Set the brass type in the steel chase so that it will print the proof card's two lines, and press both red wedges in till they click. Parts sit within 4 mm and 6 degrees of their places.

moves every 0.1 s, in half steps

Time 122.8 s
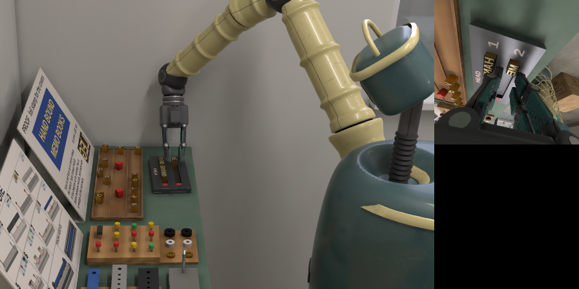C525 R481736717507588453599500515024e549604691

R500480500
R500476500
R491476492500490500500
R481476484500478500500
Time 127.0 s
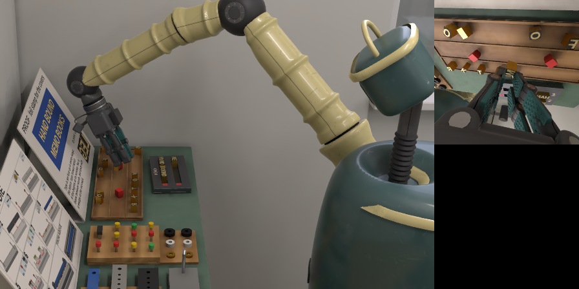C525 R449726694544588485524504597016e521614673

R586494549489580504500
R592498550489586506500
R594500550488588508500
R594502552490586508500
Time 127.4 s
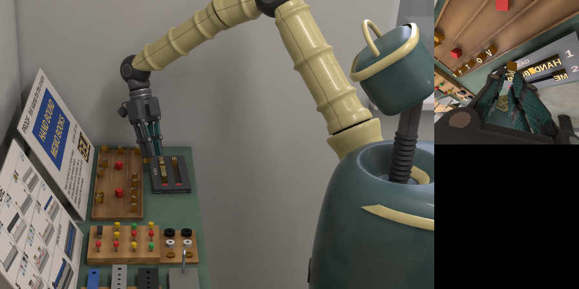C525 R468726705520587456577514563016e543606688

R586506551494582509500
R579508545496576509500
R559510532499554508500
R535512519499532504500
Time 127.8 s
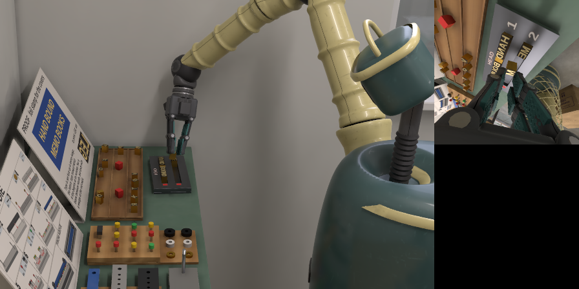C525 R483728714491586450596521519016e566600696

R515510509500516500500
hold
hold
hold
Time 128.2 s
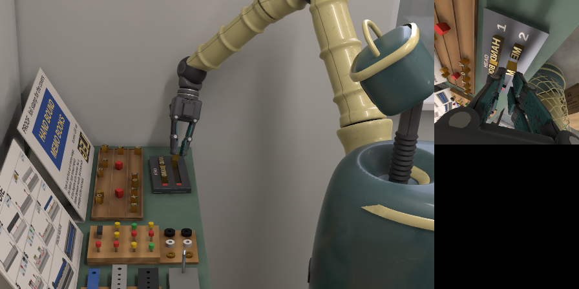C525 R484729715489586450597521514016e568600697

hold
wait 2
R498498498
hold
hold
